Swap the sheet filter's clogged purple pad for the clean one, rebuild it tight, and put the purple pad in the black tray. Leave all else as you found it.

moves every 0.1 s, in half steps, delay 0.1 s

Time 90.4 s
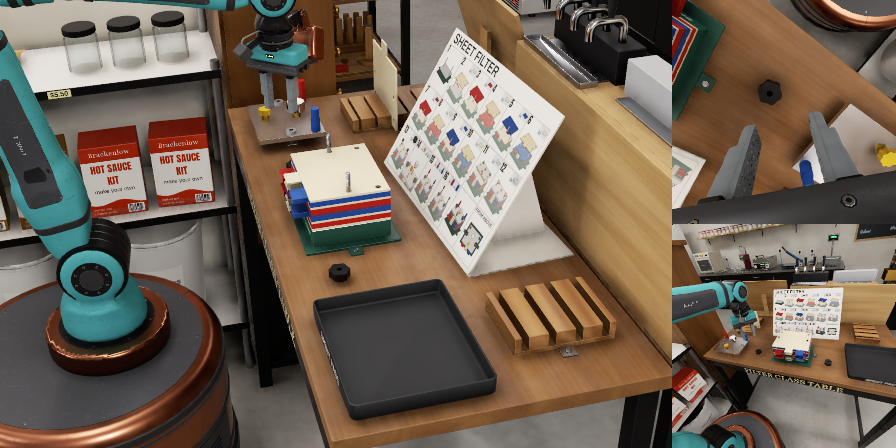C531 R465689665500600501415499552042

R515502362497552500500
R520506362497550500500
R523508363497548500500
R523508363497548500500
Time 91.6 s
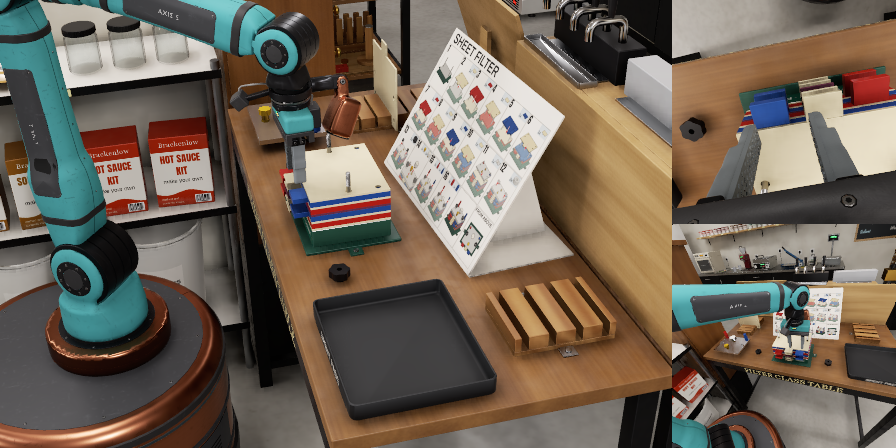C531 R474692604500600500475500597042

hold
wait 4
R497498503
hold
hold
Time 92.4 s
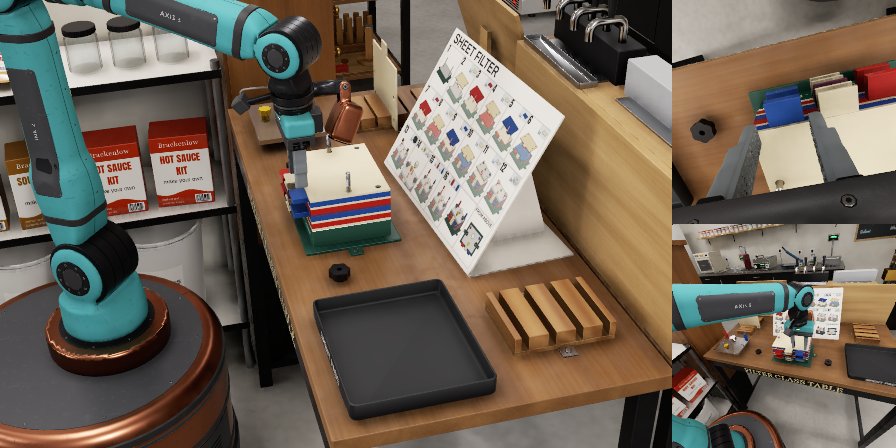C531 R475692602500600500477500597042

hold
R497512503
R497526503
R496536501
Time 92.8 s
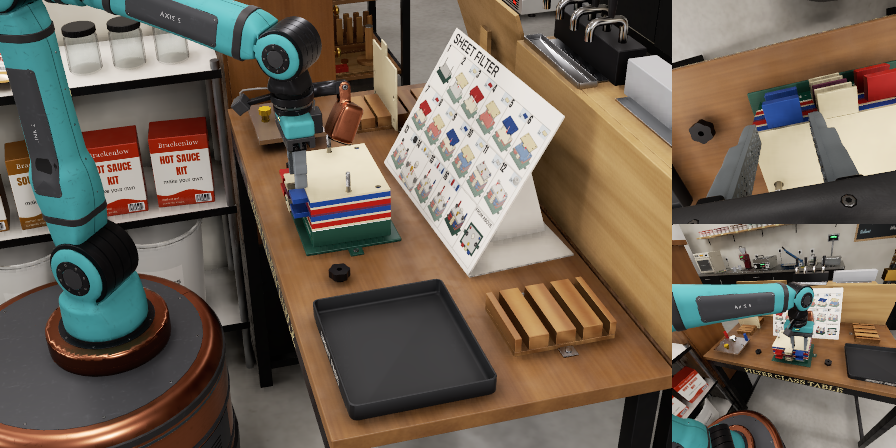C531 R475693602500600500477500597042

R497536500
R497534500
R498530501
hold
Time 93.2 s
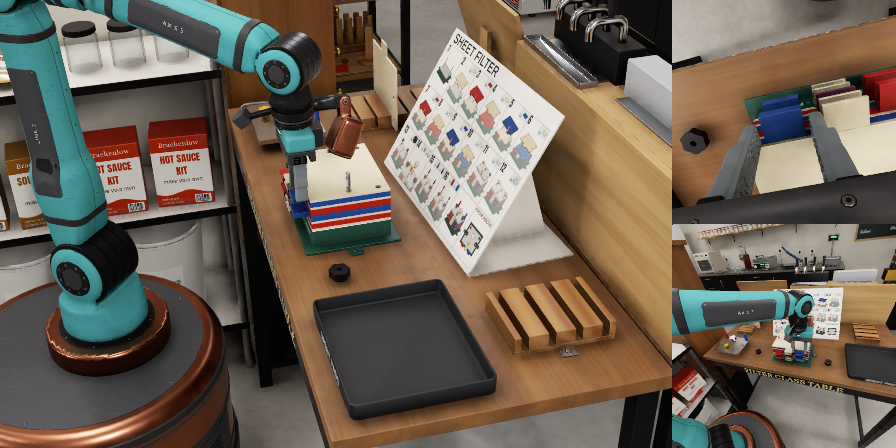C531 R475700602500600501477499597042

hold
R496502501
hold
hold
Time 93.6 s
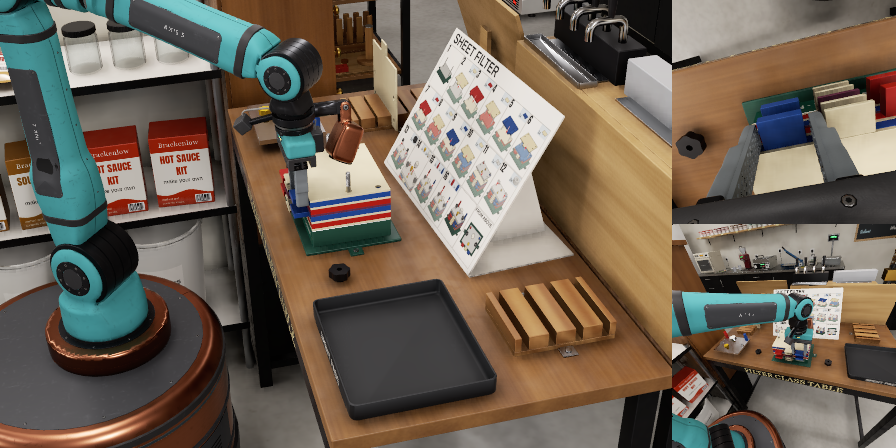C531 R475702602500600500477500597042

hold
R498496501499502498460
R498496501499502498460
R498496501500500500465
hold
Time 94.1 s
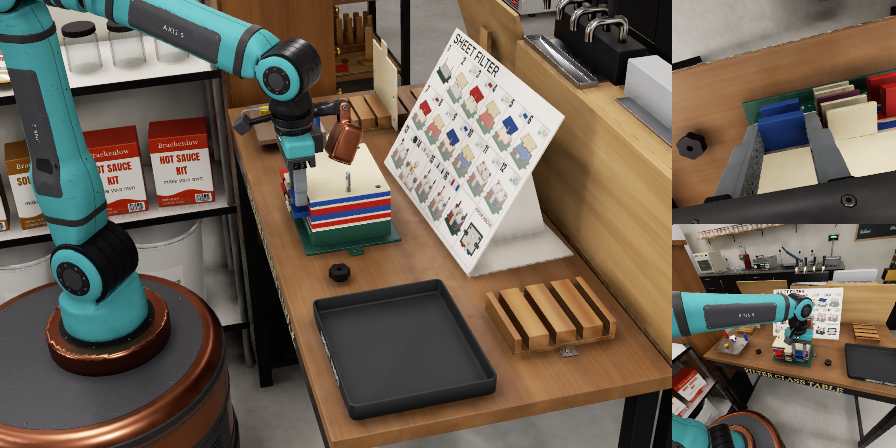C531 R474702602500600500478500598035

R498492501
R497482500
R497472500
R498464501
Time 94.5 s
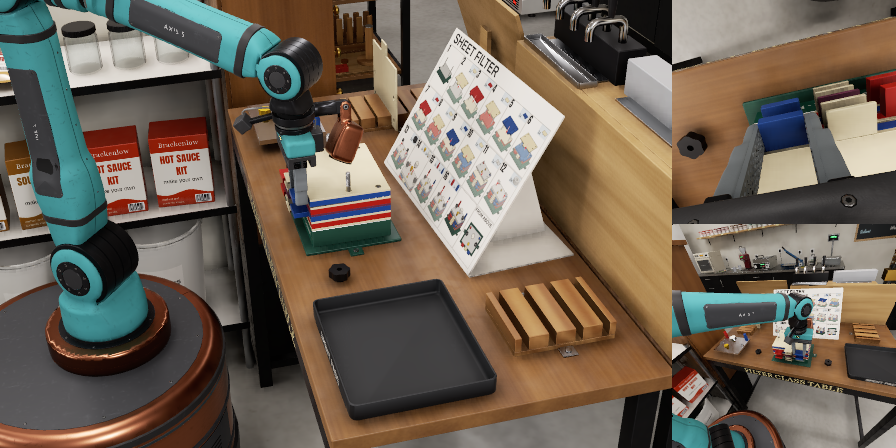C531 R474701602499600500478500597035

R498452501
R498436501
R498426501
R498428501
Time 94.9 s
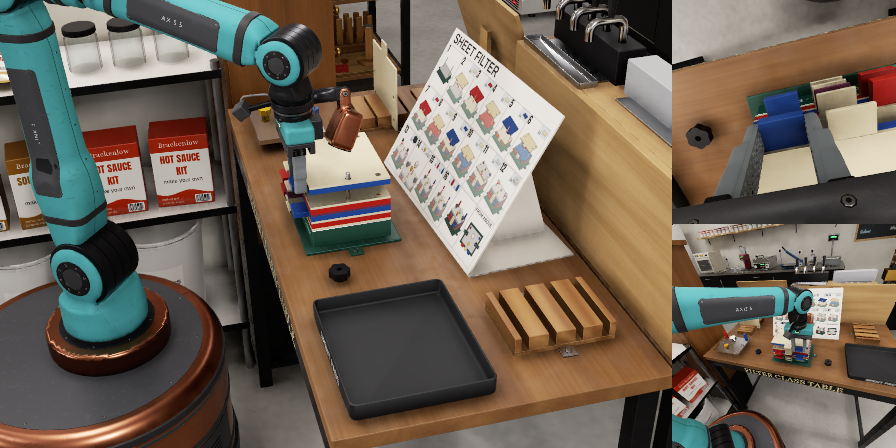C531 R474694602500600500477500597035

R498442501
R498464501
hold
hold
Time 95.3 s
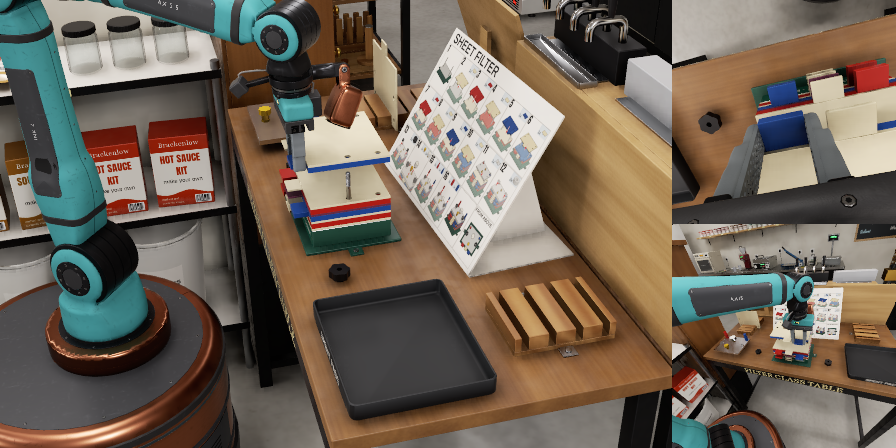C531 R475685602500600500478500597035

hold
hold
R501496483
R507496462
R516496430
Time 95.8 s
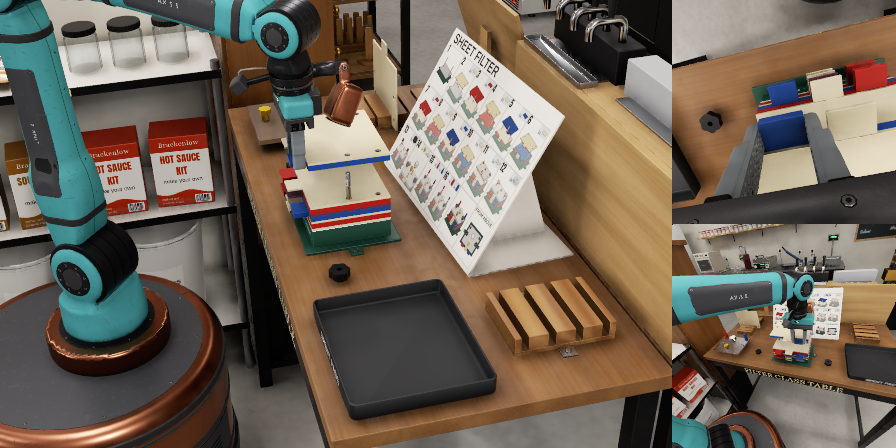C531 R475684602500600500478500597035

R524496402
R529496381
R530496370500500497500
R532498366
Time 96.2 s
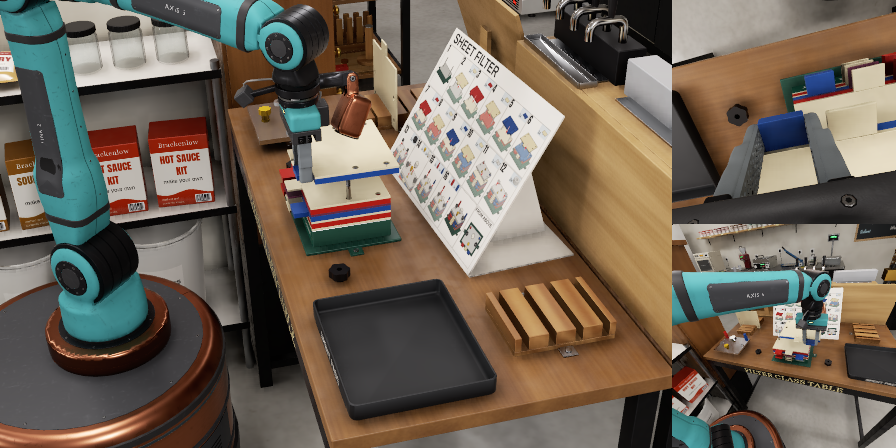C531 R478684588500600501478499597035

R532498363
R533496362
R533496362
R533496362
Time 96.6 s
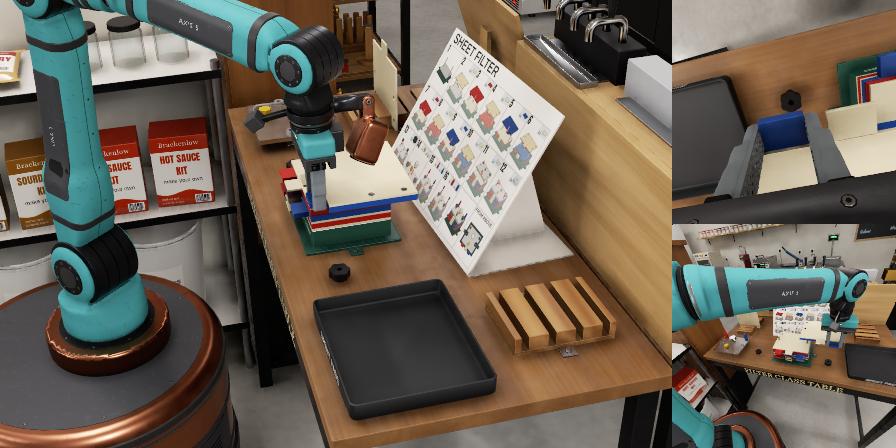C531 R484684565500600501478499597035

R535498363
R542502365
R551506370
R568514380
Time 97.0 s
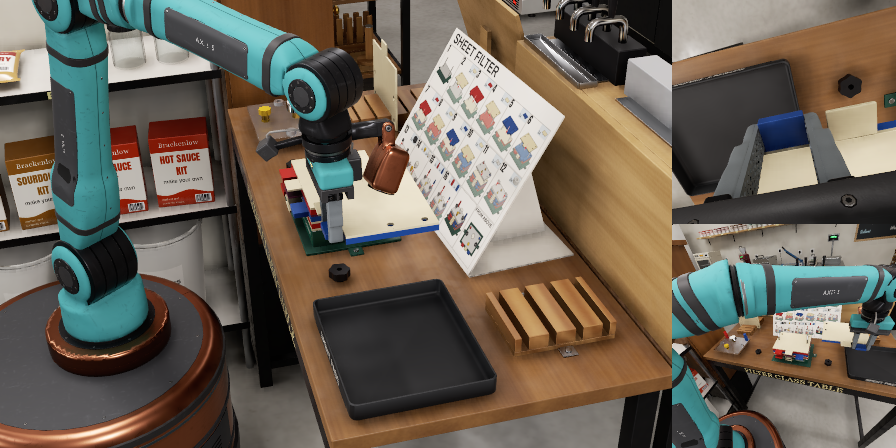C531 R491684543500600501478499597035

R582520393
R599530413
R611536432
R621544456
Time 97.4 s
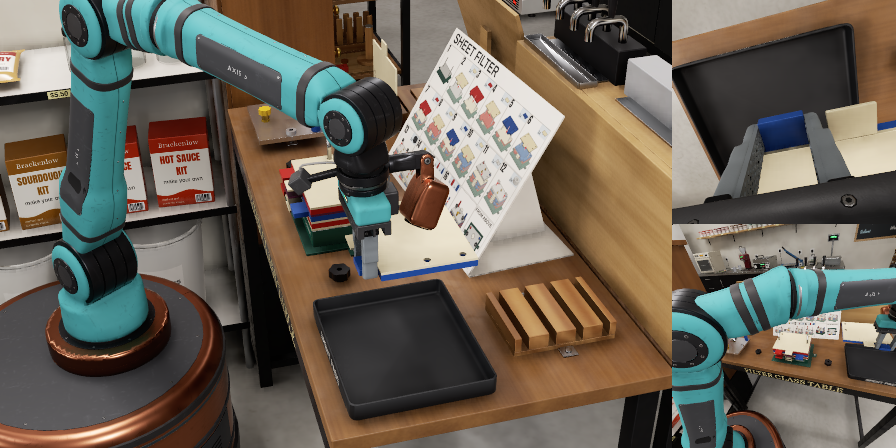C531 R503688524500600501478499598035

R625548476
R629550493
R629550504
R624548511
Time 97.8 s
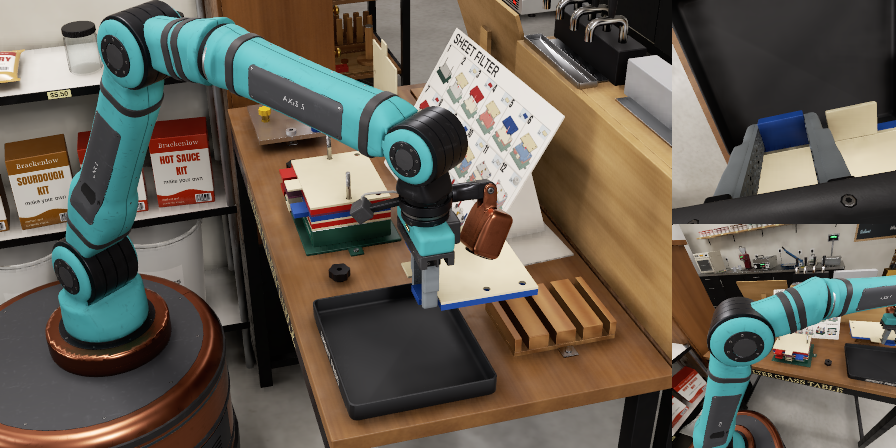C531 R524696518500600500478500598035

R615546513
R596540512
R572532509
R548526506
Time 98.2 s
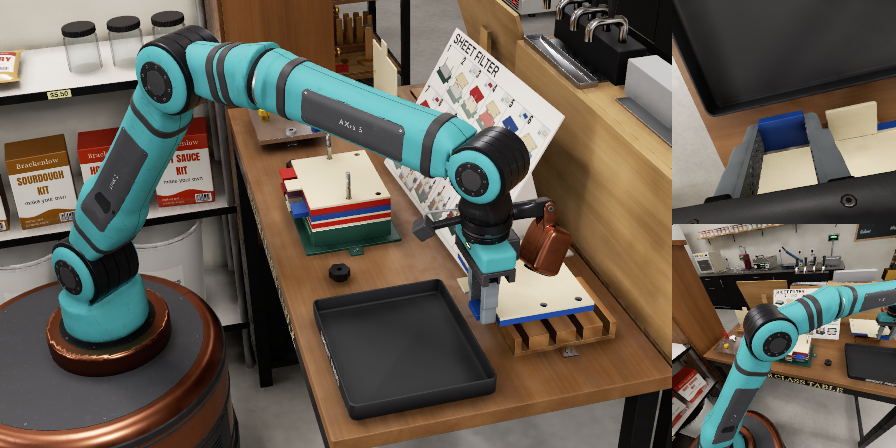C531 R544704520500600500478500598035

R531524505
R518526503
R513528502
R507530502
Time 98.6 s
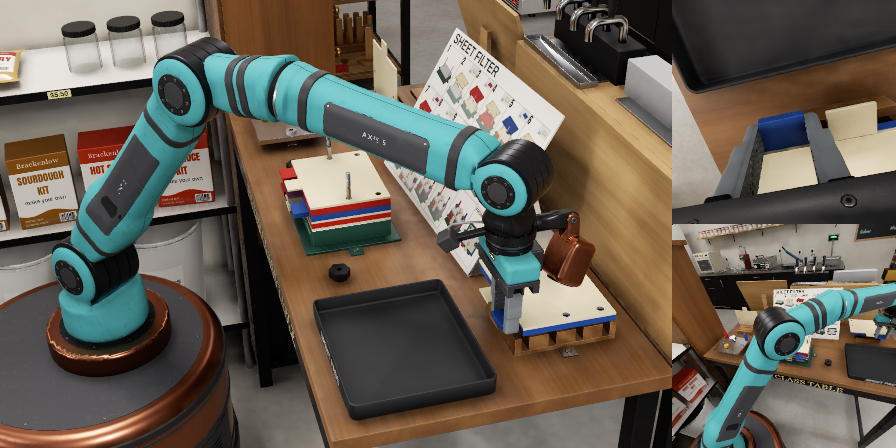C531 R551709520500600500478500597035

R503528503
R498518501
R498508501500500500510
R498500501500500500509
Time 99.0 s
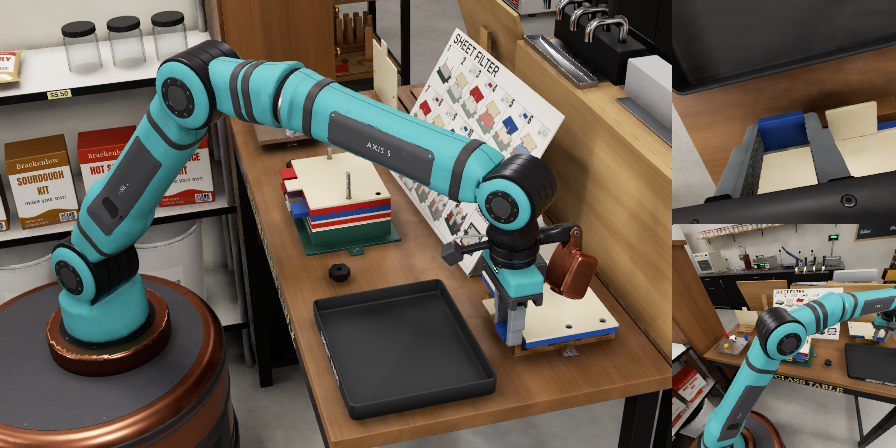C531 R552715521500600500478500597035

hold
hold
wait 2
R497472500
R491448502
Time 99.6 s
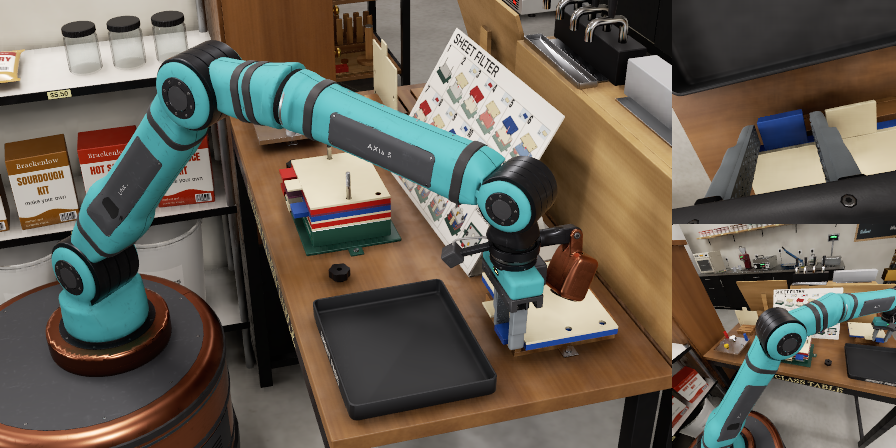C531 R552715521500600500478500597044

R465430509
R432428517
R399438524
R379450529
